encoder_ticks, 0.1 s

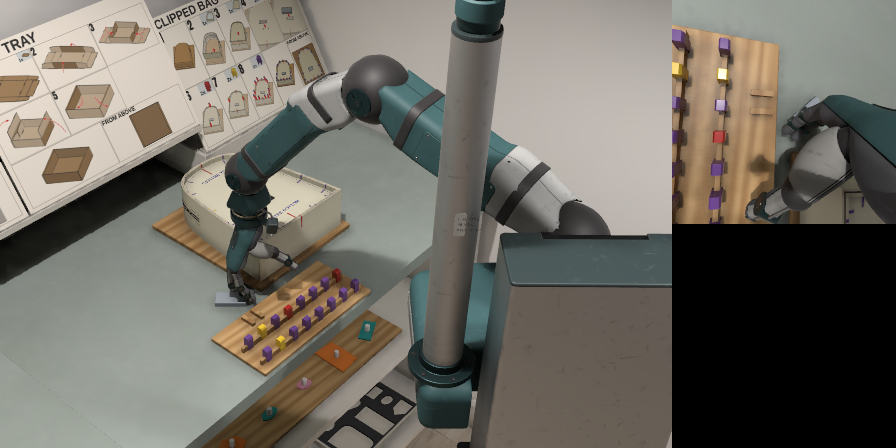R joints -54 61 78 40 -47, 389 429 850, 11 -59 -80, -14 79 -60, 87, tips 15 -2 125, 21 99 125, 4 101 125. Torso joints 717. Base. Camera -928 318 1979, 80 0 -60, 0 -100 1
1434,2744,2941,2502,1518,87,15,-2,125,21,99,125,4,101,125,717,0,0,2048

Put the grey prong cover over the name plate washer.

1438,2745,2947,2500,1598,87,15,-2,124,21,96,126,3,104,125,717,0,0,2048
